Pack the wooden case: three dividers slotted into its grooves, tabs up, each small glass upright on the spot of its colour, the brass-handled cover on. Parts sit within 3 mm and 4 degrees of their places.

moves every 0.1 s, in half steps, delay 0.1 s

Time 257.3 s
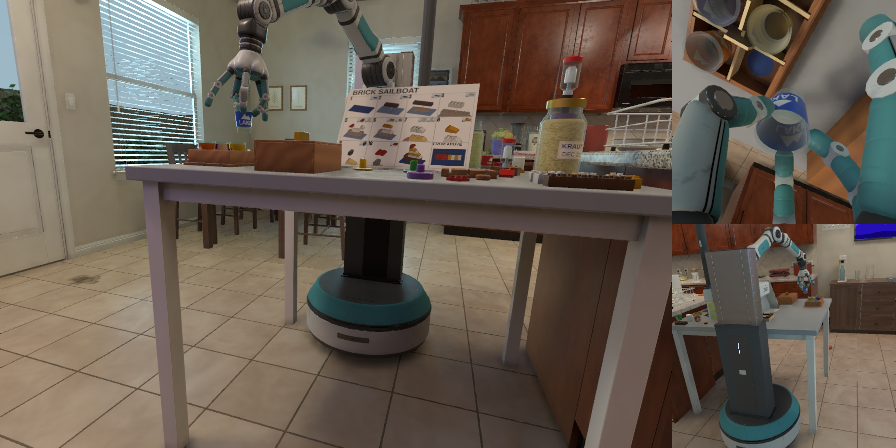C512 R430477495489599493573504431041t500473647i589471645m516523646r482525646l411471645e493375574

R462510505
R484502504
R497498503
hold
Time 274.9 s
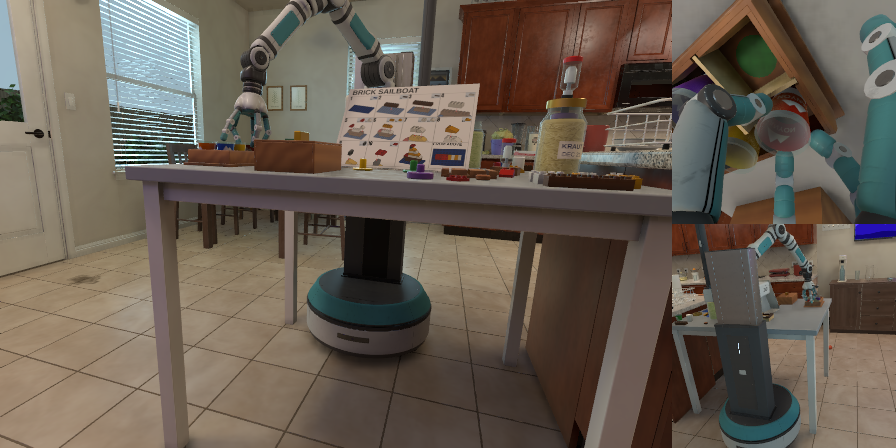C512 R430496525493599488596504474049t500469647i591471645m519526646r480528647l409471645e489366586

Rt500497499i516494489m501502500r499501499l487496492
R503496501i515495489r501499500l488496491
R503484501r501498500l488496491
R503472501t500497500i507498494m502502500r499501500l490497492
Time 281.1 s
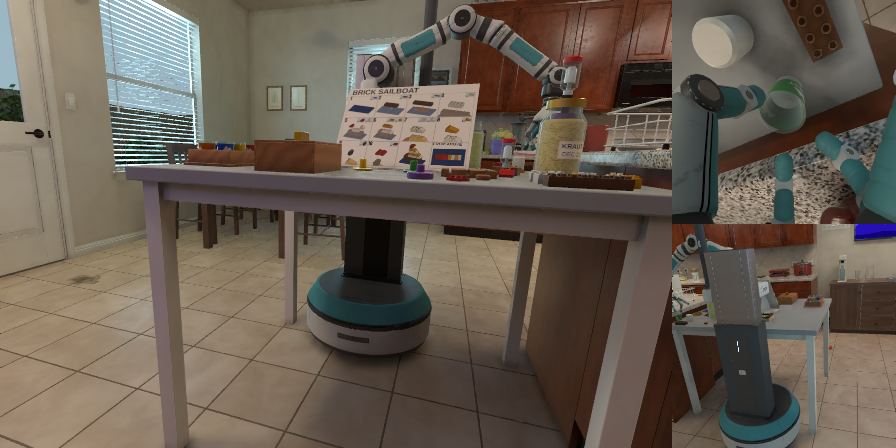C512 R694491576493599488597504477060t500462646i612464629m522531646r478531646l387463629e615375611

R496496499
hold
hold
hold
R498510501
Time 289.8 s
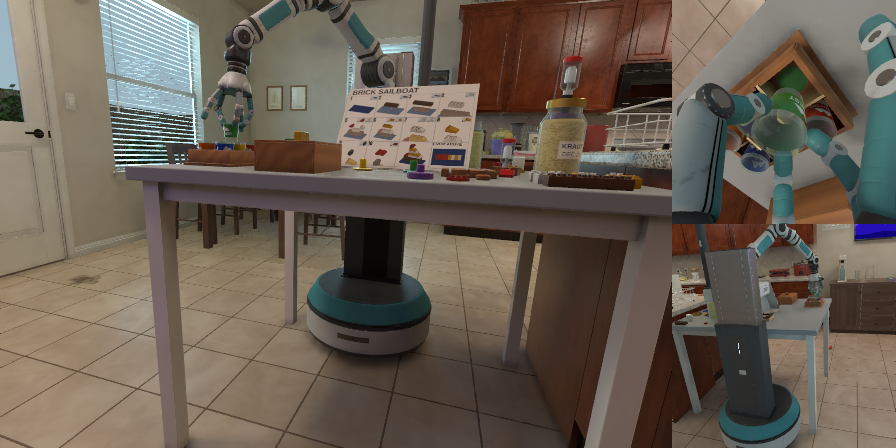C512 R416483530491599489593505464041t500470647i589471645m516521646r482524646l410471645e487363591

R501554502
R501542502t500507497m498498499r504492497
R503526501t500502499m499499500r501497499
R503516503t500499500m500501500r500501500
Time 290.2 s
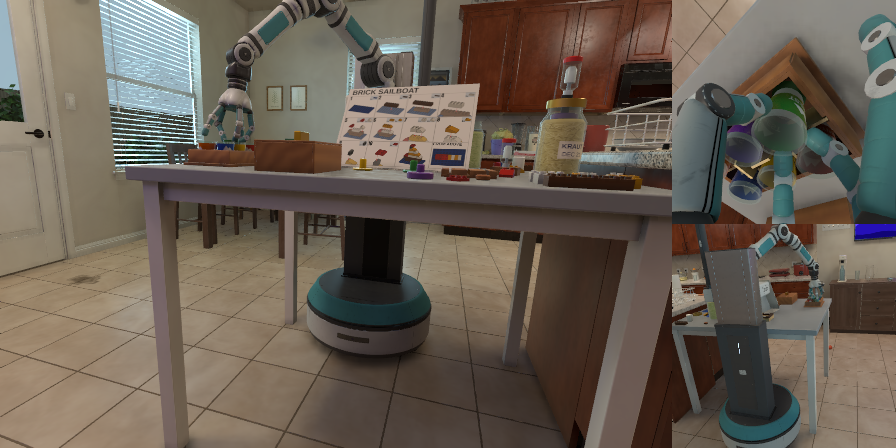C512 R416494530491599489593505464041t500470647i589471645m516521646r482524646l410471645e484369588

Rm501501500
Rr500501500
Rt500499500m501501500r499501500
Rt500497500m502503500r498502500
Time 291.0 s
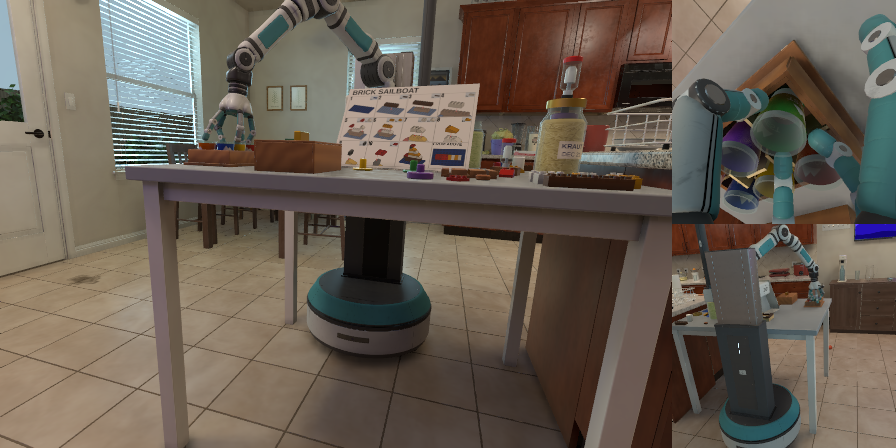C512 R417497530490599489593505464051t500465647i589471645m519524646r479527647l410471645e483370588

R504470499t500503500i520494486m499500501r502499500l480493486
R516454492t500507499m496497500r504496500
R533448480t500507499m496496500r505493500
R557454452504498499500t500506500i503499497m496496500r503496500
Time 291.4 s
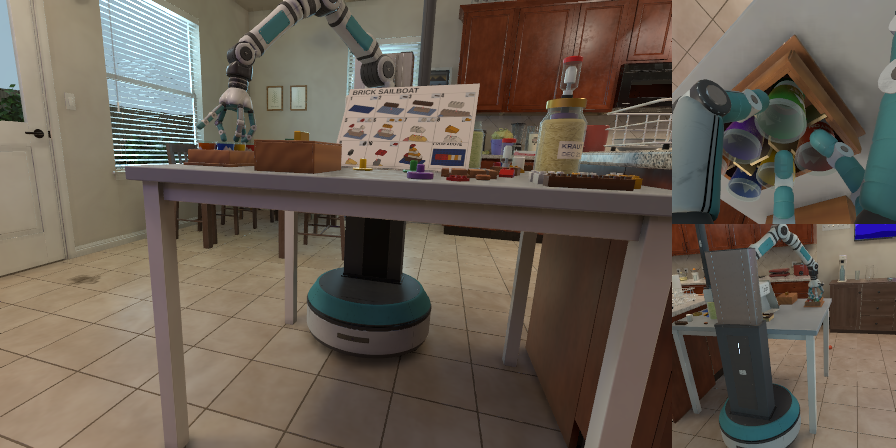C512 R418491529490599489593505464048t500468647i610464632m519525647r481526647l390464632e485366589

R581466428505496496500t500505500m497496500r503496500
R590476414505496496500t500505500m497496500r503496500
R590482412505498496500t500503499i501500499m498497499r502497499l499500499
R588484413506498494500t500506498i499500500m497495498r504494498l501500501
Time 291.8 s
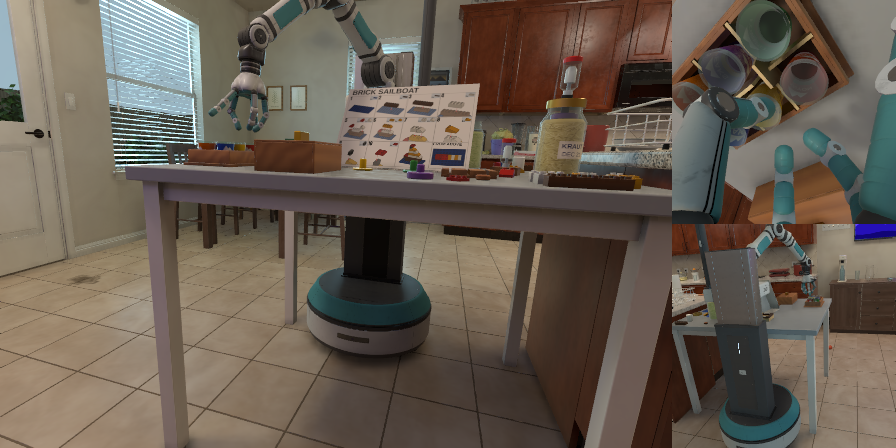C512 R436483512493599492594504466033t500476647i611464631m514520647r485520647l389464631e496364581

R588486413506498494500t500501500i502499498m500499500r501499500l498500498
R588488413506498494500t500503499i502499498m498498499r502498499l498500498
R588488413504498494500t500498501i503499498m501501501r499501501l497499497
R588490413504498494500i504499496l496499496
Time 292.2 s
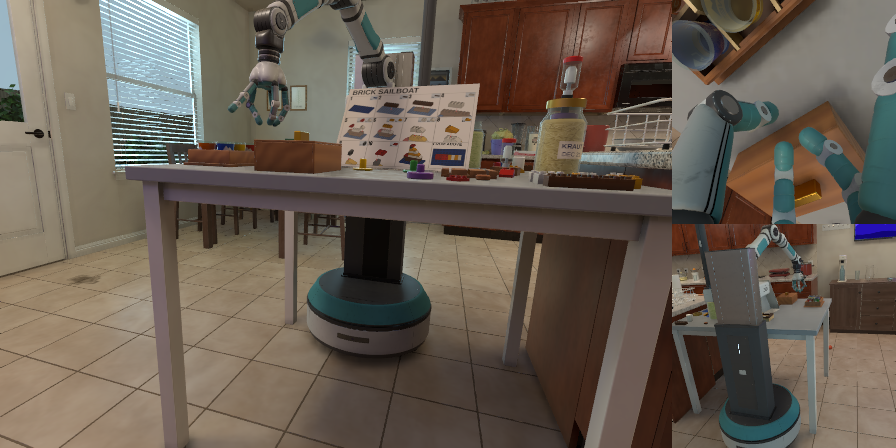C512 R452481495496600497595502467028t500478646i609464632m513518646r487518646l390464632e502368573

R586492414505498496500i503499497l496499496
R578498421503498497500
R567504433l497499497
R545508454499498498500
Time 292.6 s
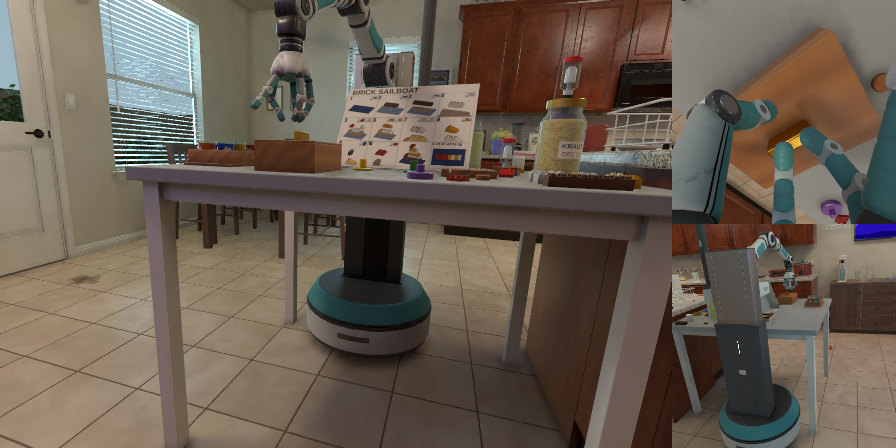C512 R471480477499600501595501469029t500477646i612463629m513518647r487518647l389464631e509378563

R527508473
R511506490
hold
hold
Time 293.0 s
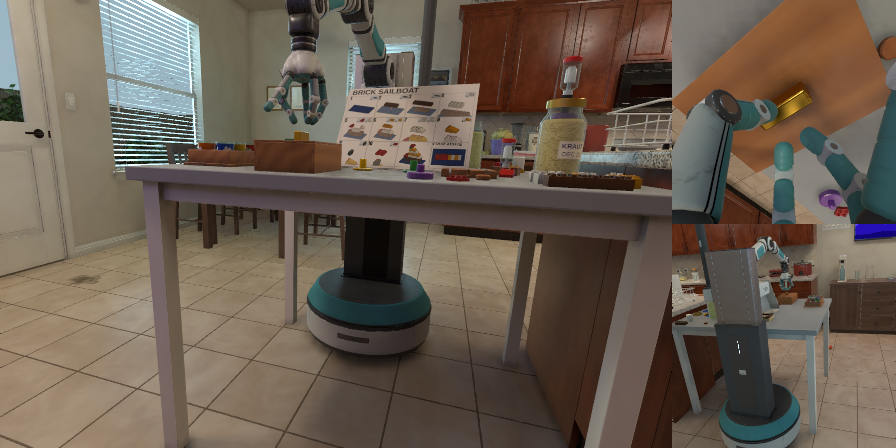C512 R478482469500600501595500470029t500477646i613463629m514518647r487518647l389464631e512384559

hold
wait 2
R498498505
hold
R497496503
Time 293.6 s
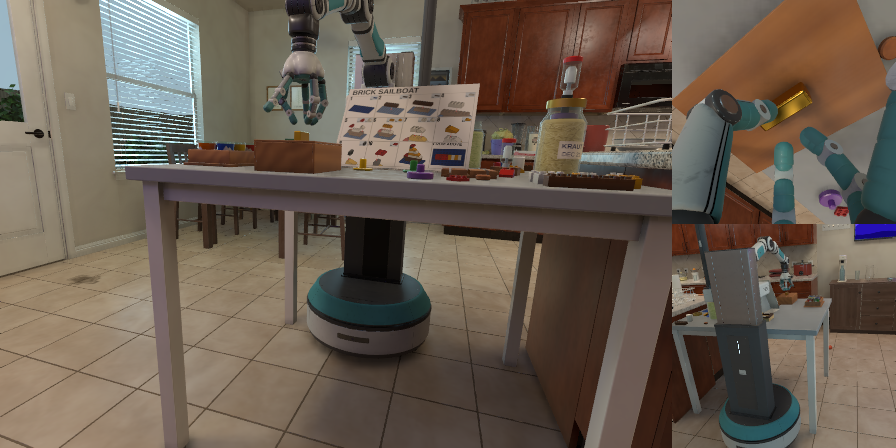C512 R478482469500600500595500470029t500477646i613463629m514518647r487518647l389464631e512384559

hold
hold
R499512504
R499526504500498500500t500501500m499499500r501499500l499499498
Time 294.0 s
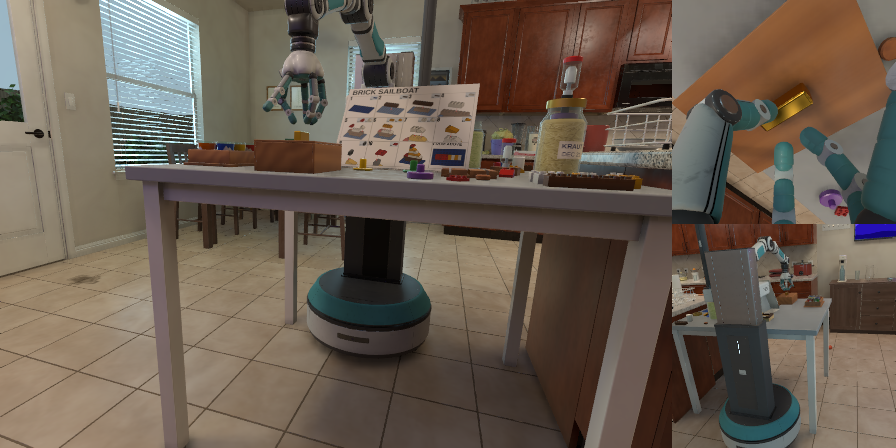C512 R478483469500600500595500470029t500477646i613463629m514518647r487518647l388464631e512384559

R499534504t500504500m497496500r503496500
R499532503
R499524503t500505500m497496500r503496500
R501516502t500505500m497496500r503496500
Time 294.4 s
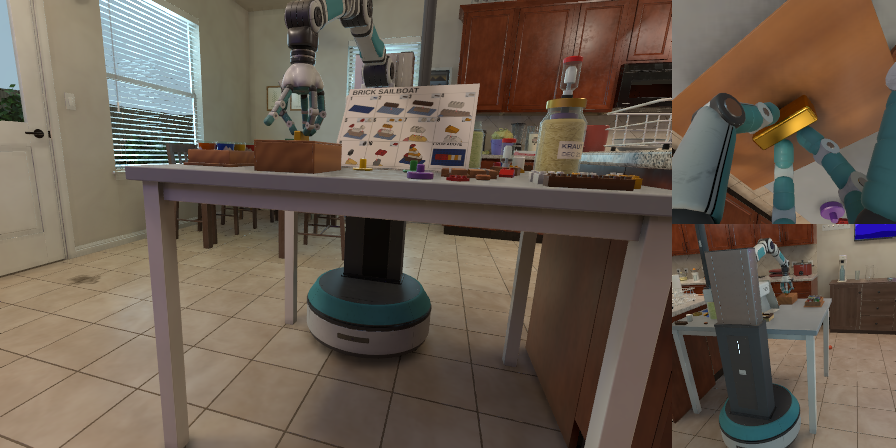C512 R478489470500600501596500471022t500481646i613463629m511516647r489515647l391464633e511387558

Rm500500499r500500499
R499500503t500504498m497496498r503496498
R499498503t500516490i496502504m491487491r509487491l498500499
Rt500525481i494502505m486479484r514479484l501501501
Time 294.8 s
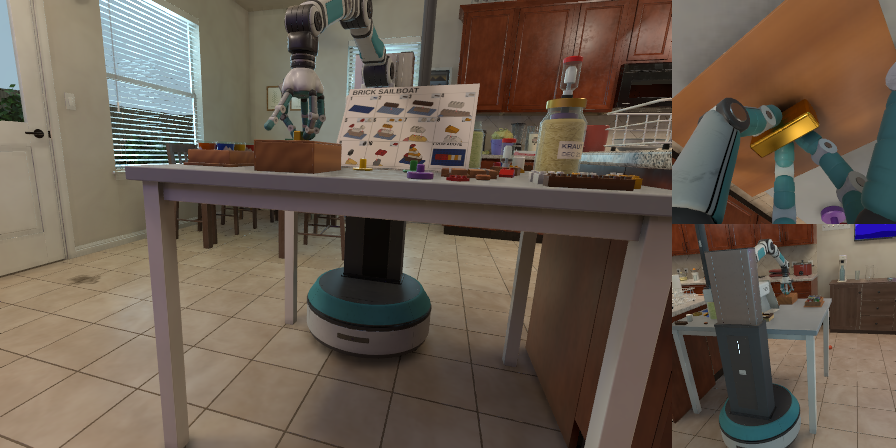C512 R478491470500600501596500470016t500484646i612463630m509514646r491514646l391465633e511388558

Rt500528479i494502505m485478482r515478482l504502504
Ri494502505m487478483r513478483l506502505
Ri494502505m488478484l506502505
Ri494502505m489478484r511478484l505501504
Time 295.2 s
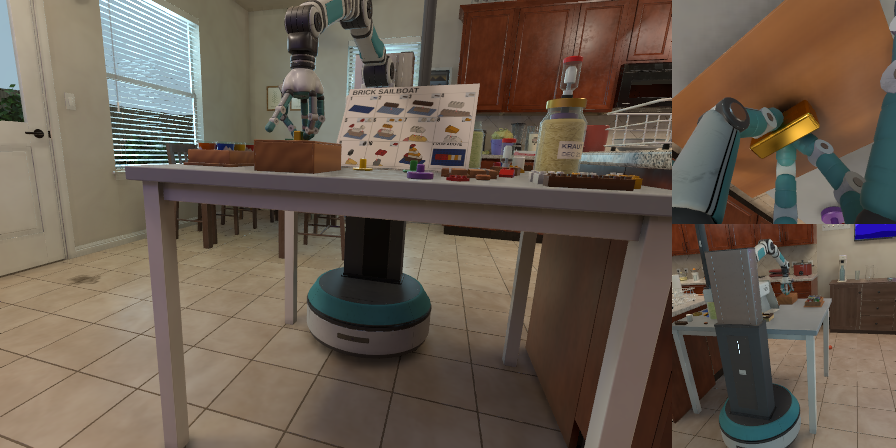C512 R478491470500600501596500470013t500485645i606466635m507513645r493513645l395466636e511388558

Ri494502504l504501503
Ri494502504
R501494502
Ri494502503m490477484r510477484
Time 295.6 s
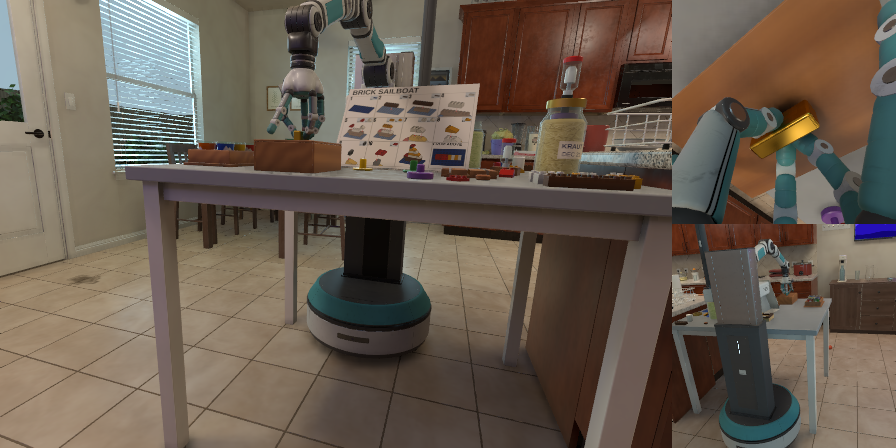C512 R478491470500600501596500470013t500485645i599468640m507513645r493513645l400467640e511388558

hold
hold
R497480503i495501502
R494462506
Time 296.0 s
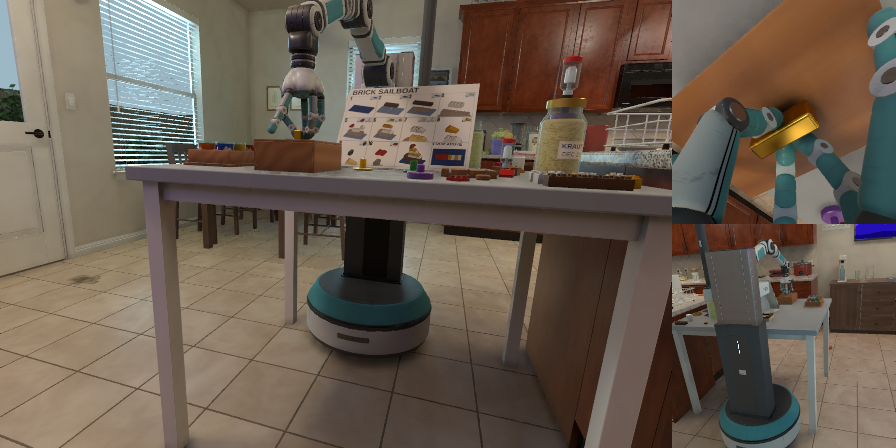C512 R478491470500600501596500470013t500485645i593470643m507512645r493512645l400468640e511388558

R474438522
R451424541
R430422555i499501501m491477484r509476484
R419434563
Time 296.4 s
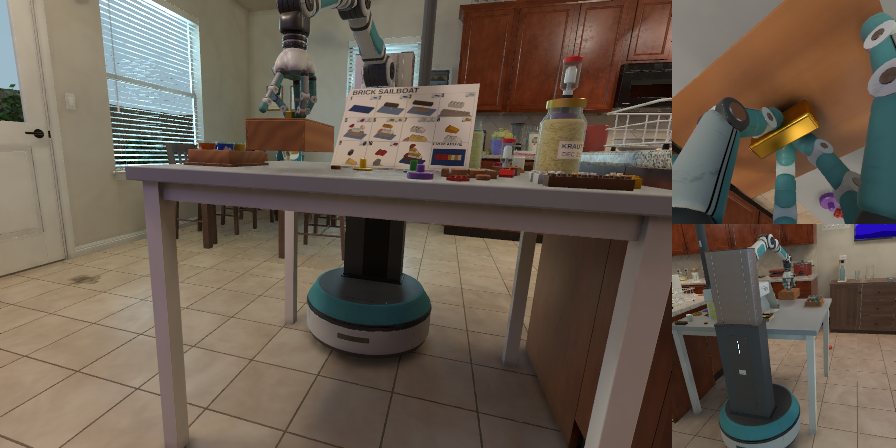C512 R470477475500600500596500471013t500485645i590470644m507512645r493512645l400468640e509380562

R410446569
R407456572500500500500
R405472573m492476484r508476483
R402488571
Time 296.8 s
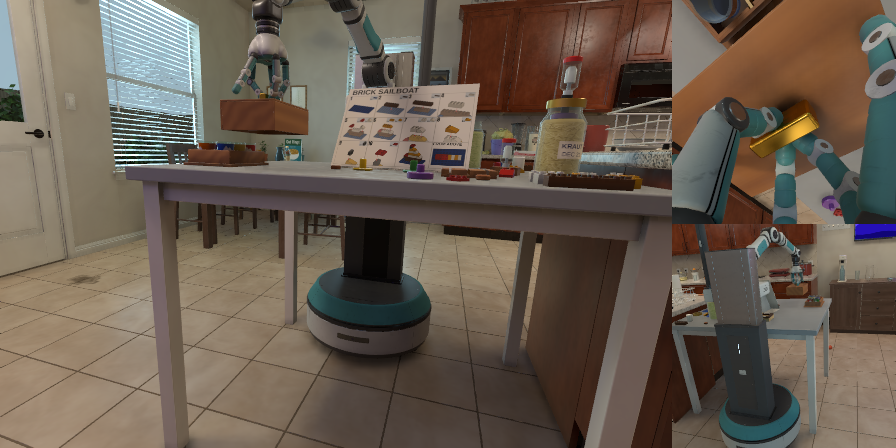C512 R448466492500600500596500470013t500485645i589471645m507512645r493512645l400468640e500369573

R401502572
R402508571
R410510564
R426510554t500528479m493477485r507476484
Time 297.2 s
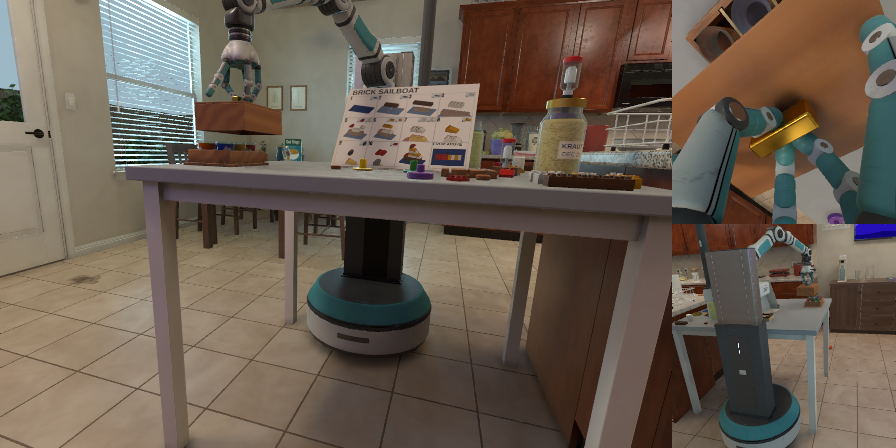C512 R429468505500600500596500470013t500484645i589471645m507512645r493512645l400468640e493371578

R450506537
R470502524
R487498511
hold
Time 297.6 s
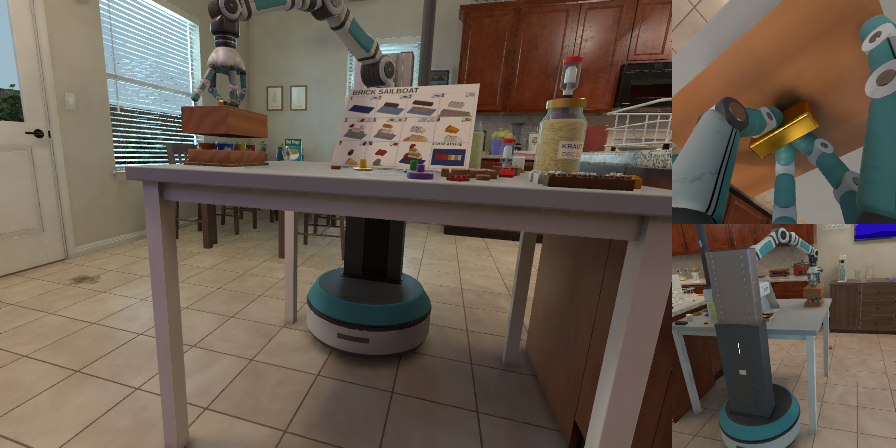C512 R419470512500600500596500471013t500484645i589471645m507512645r493512645l400468640e487373581

R503496501m494476485r506476485
hold
R503496501500498500500
hold
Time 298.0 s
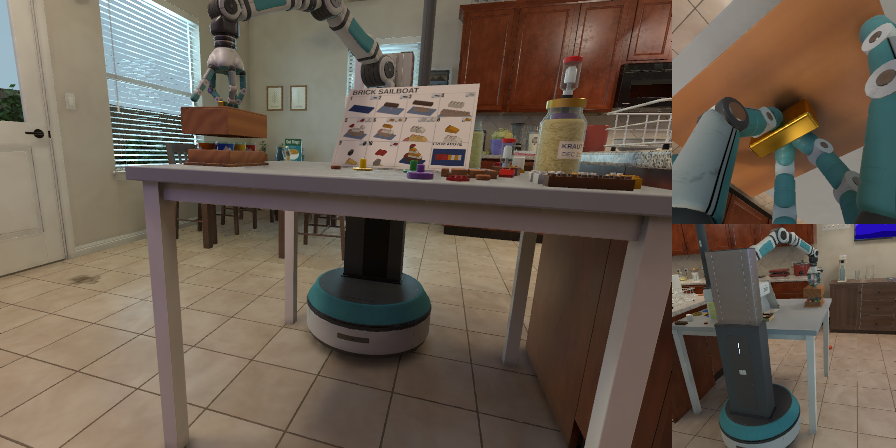C512 R419470512500600500596500471013t500484645i589471645m507512645r493512645l400468640e486374581

R503504501
R505518502501500502500m495476485
R507534502501498502500
R505544502
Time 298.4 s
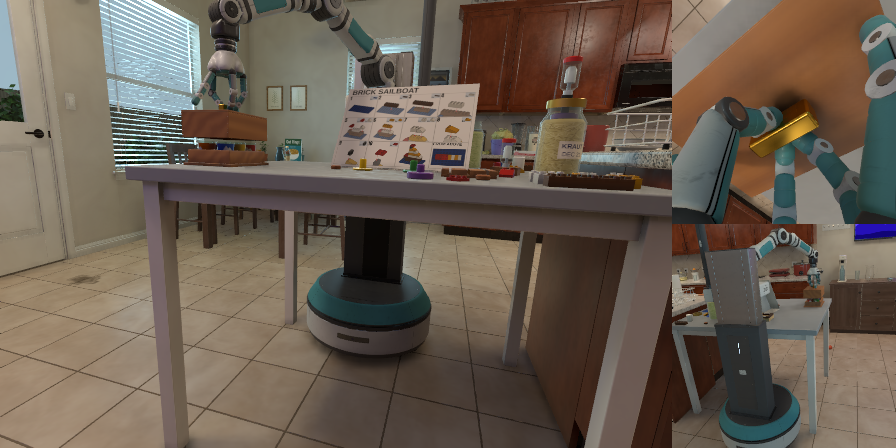C512 R419473512500600501596501472013t500484645i589471645m507512645r493512645l400468640e486374580

R503544501498500501500
R501534502m496477485r504476485
R501528502
R501526502
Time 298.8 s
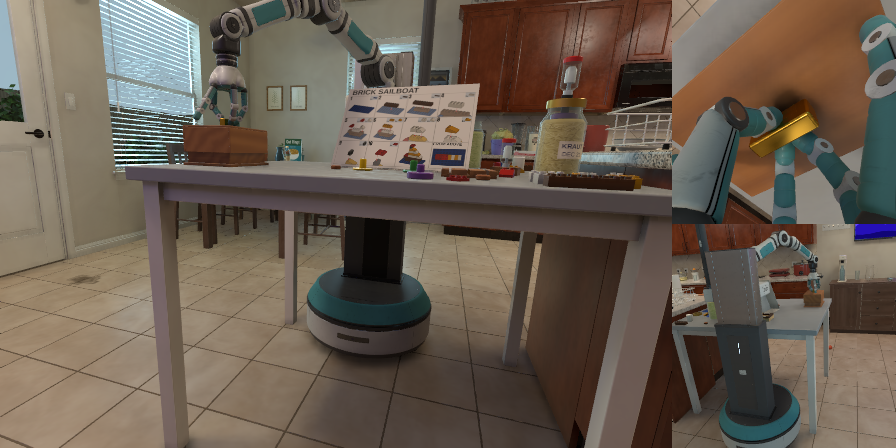C512 R419483512499600500596500472013t500484646i589471645m507511645r493511645l400468640e485379579

R503526501
R503524503
R503516503t500529478m497477486
hold
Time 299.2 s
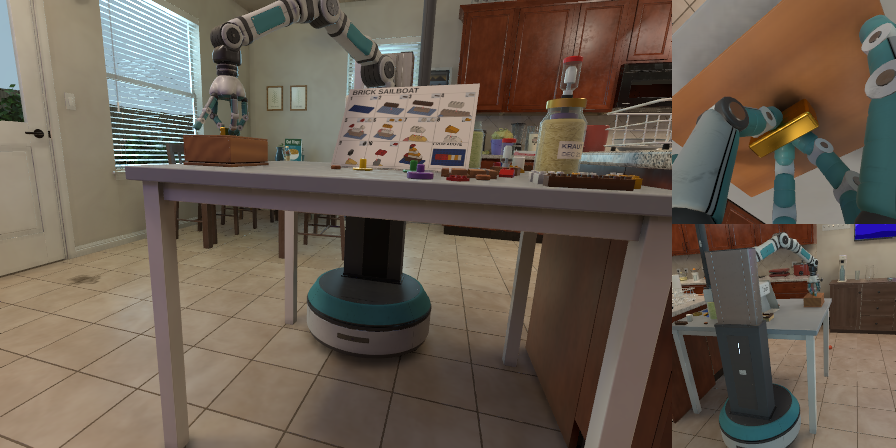C512 R419489512500600500596500472013t500484646i589471645m507511645r492511645l400468640e484381578

hold
hold
hold
R503498501m498477487r503476486
R503500501
hold
hold
R501496502
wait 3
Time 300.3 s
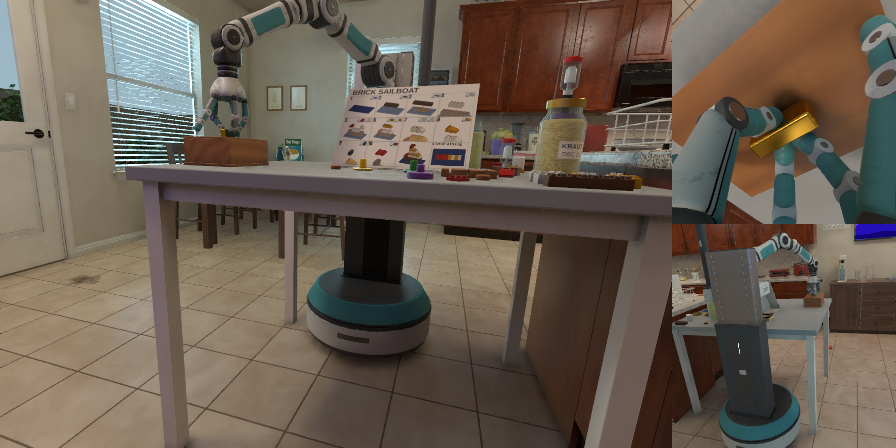C512 R419489512499600500596501472013t500484646i589471645m507512645r493512645l400468640e484381578

R503498501t500519488m496487493r505487492
R503500501t500503498m500497499r500497499
Rt500499500m501500500r499500500
Rm501500500r499500500
Rt500500499m501501500r499501500
hold
Rt500497500m503503500r497503500
Rt500496500m503503500r496503500
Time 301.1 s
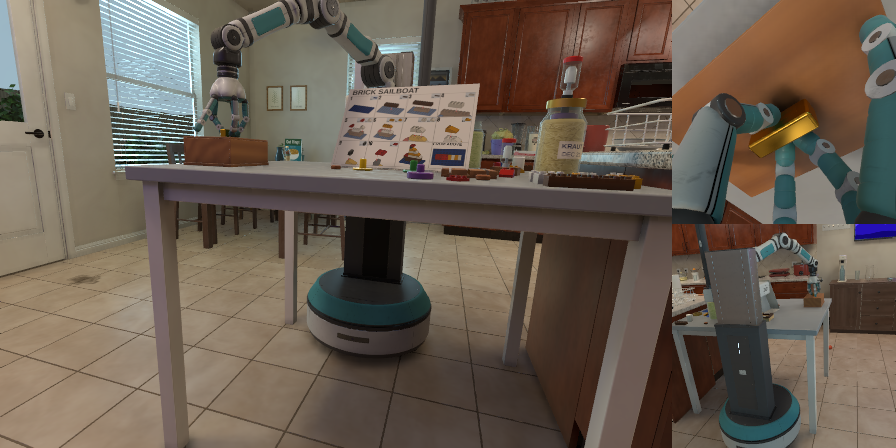C512 R419489512499600500596501472018t500481646i589471645m509514646r492514646l400468640e484382578

hold
Ri510497495m502503500r497503500l495498496
R503492501i515495491m502502501l491497493
R503478501t500500501i518494488m502502501r499502501
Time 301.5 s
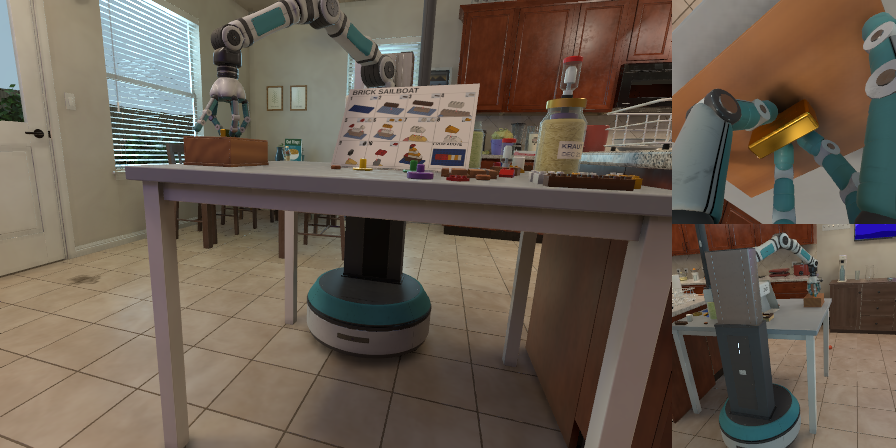C512 R420489512499600500596501472026t500477646i594470643m511517646r488517646l399467639e484382578

R501456502t500497501i514495489m503504501r497504501l495498496
R501424502t500493501i510496492m505506501r496506501l496499496
R501400502i506498495m505506500r496506500l496499496
R503394501r497504500
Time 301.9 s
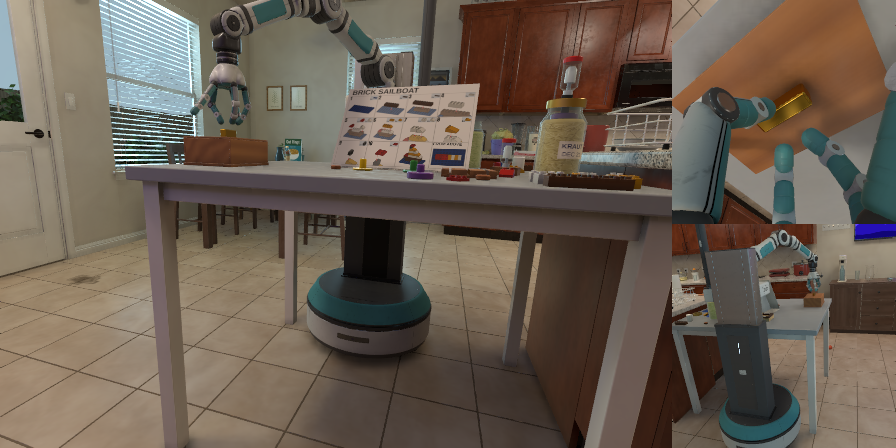C512 R419477512499600500596501472037t500473647i610464631m515521647r485521647l393465634e485377579

R503408501i501500499l498499498
R501436502
R501462502
Ri501500499
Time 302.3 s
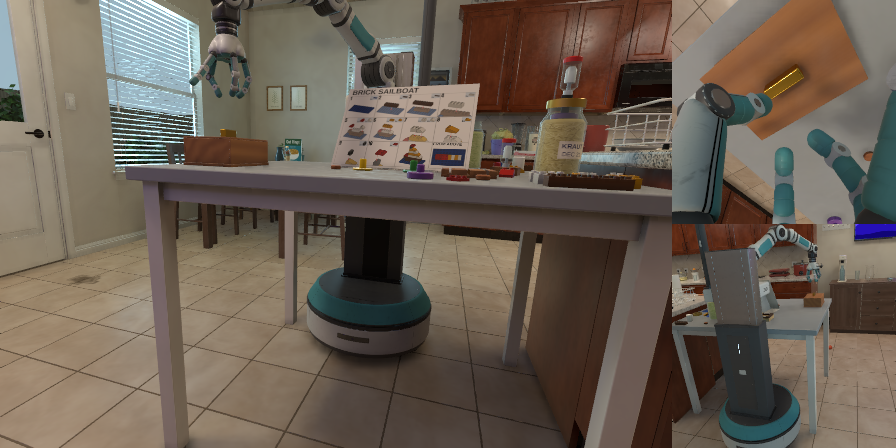C512 R420461512499600500596501472043t500470647i612464630m518524647r483524647l393465635e488370582

Rl497499497
hold
hold
Rl496499496
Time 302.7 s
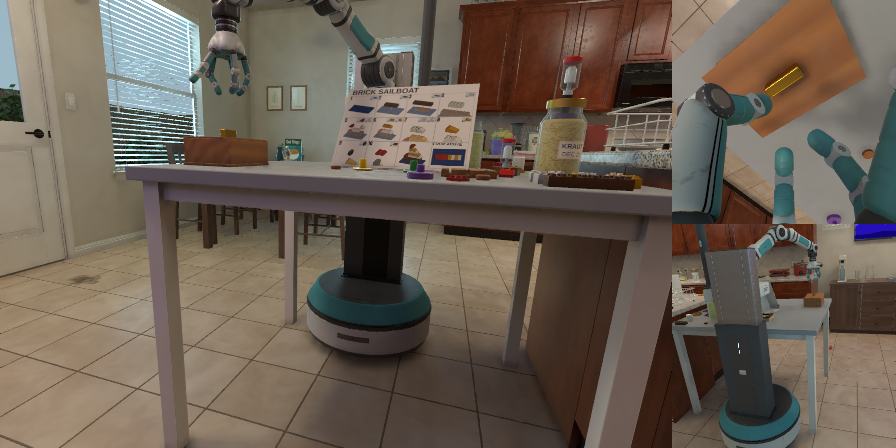C512 R420460512499600500596501472044t500470647i613464629m518524647r483524647l394465636e489369582

hold
hold
hold
hold
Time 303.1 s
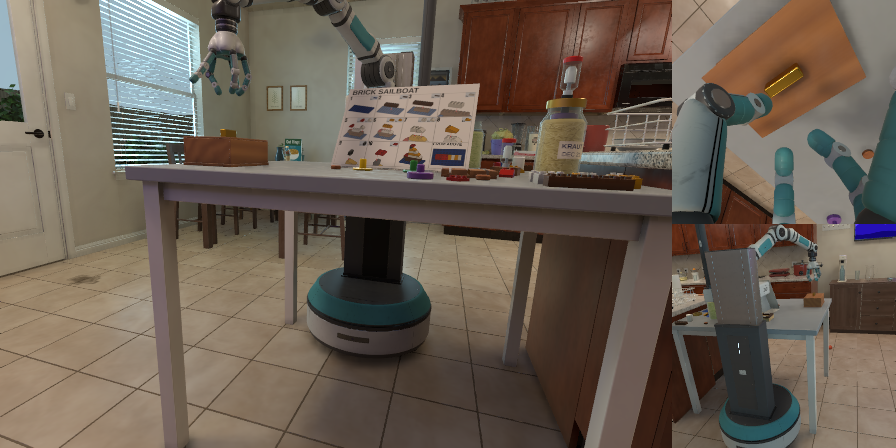C512 R420460512499600500596501472044t500470647i613464629m518524647r483524647l394466636e489369582

done
